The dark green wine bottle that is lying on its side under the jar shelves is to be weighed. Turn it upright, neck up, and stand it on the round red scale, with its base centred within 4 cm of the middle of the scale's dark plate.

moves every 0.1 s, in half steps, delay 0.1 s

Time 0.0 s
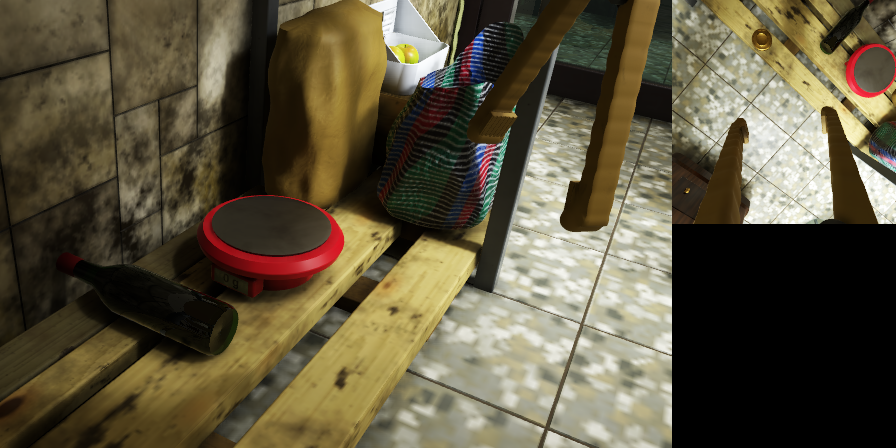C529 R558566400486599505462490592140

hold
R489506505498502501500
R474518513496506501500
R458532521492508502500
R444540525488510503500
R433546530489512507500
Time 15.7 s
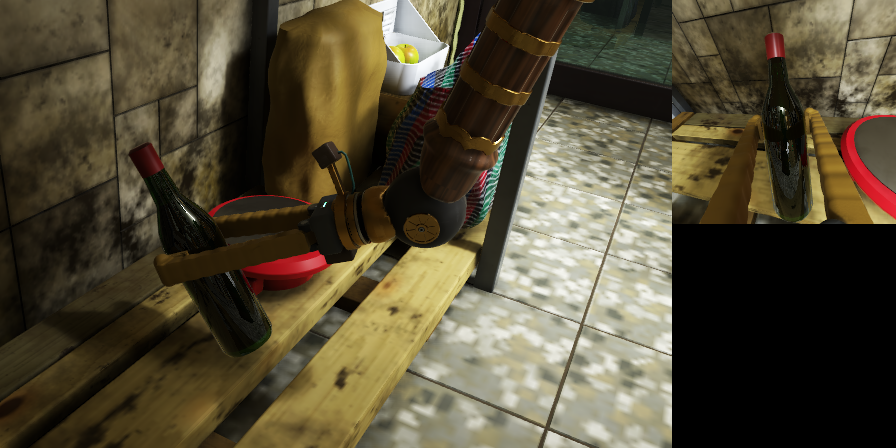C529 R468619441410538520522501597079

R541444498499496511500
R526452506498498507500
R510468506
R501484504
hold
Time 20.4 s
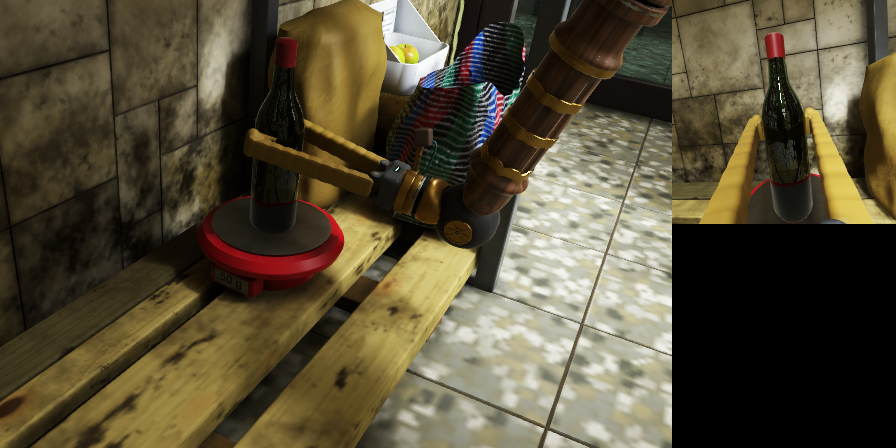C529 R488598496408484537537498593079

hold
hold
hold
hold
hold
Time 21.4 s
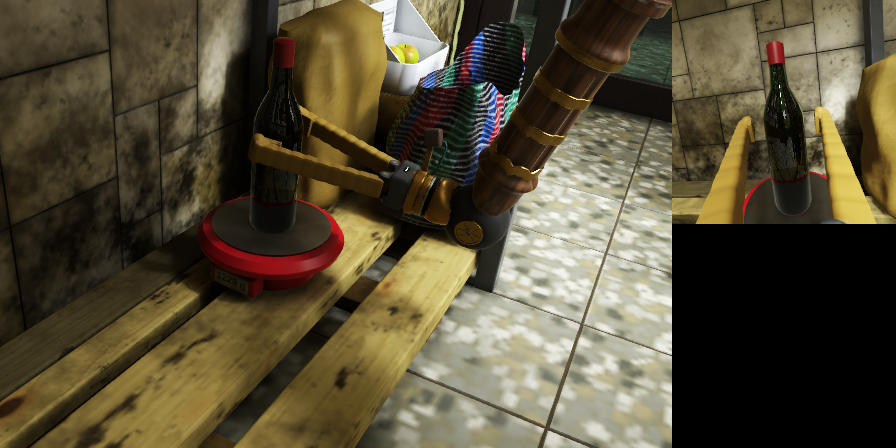C529 R494596494408484537538498593125

R584478466
R586480465
R577480470
R562482476
R543488483
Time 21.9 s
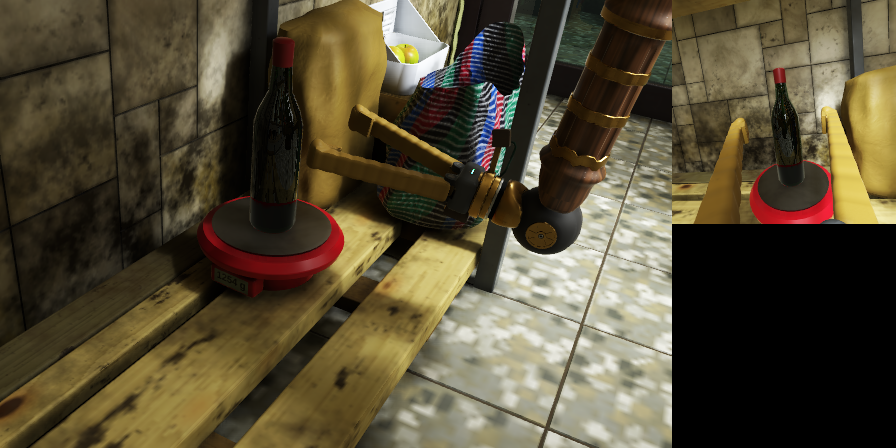C529 R516590485409485537538498592140

R526494489
R511496495
hold
hold
hold
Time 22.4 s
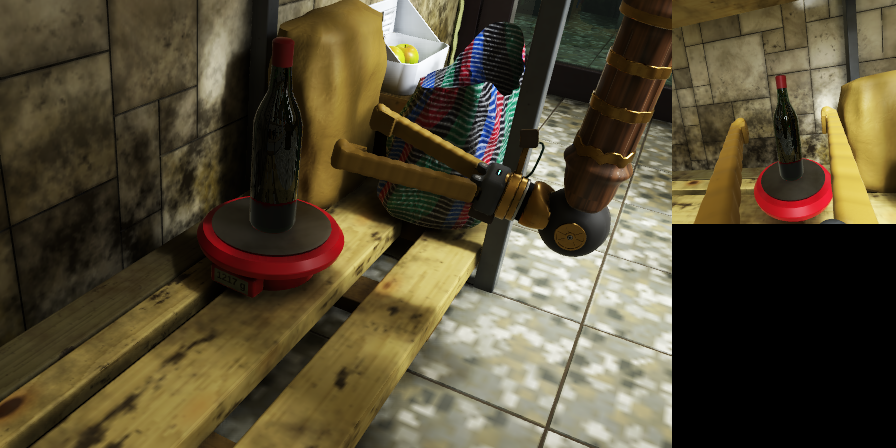C529 R521589483408484537538498593140

R500500500
hold
hold
hold
hold
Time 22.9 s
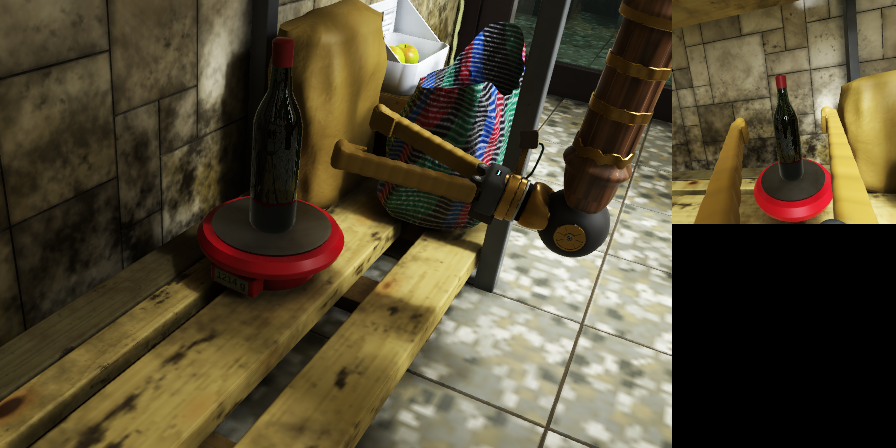C529 R521590483408484537537498593140

hold
hold
hold
hold
hold
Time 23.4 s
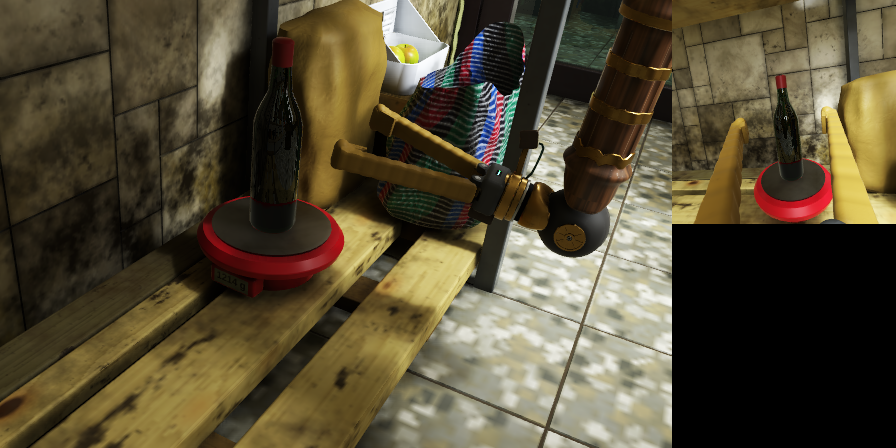C529 R521590483408484537537498593140

hold
hold
hold
hold
hold
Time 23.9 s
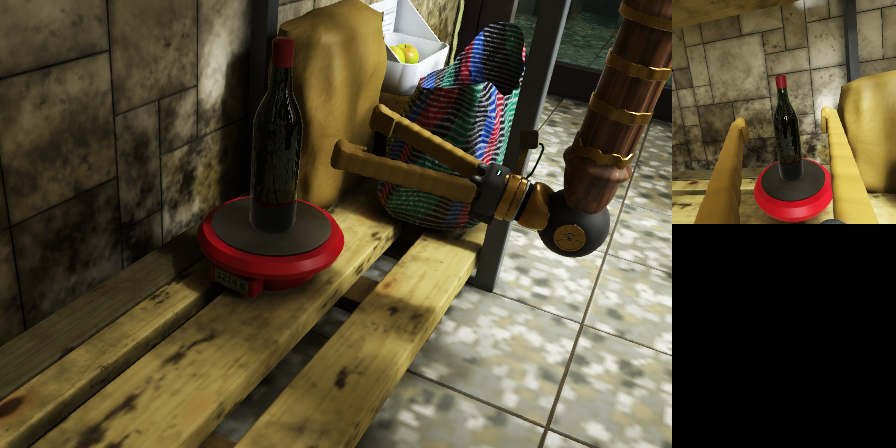C529 R521590483408484537537498593140

done
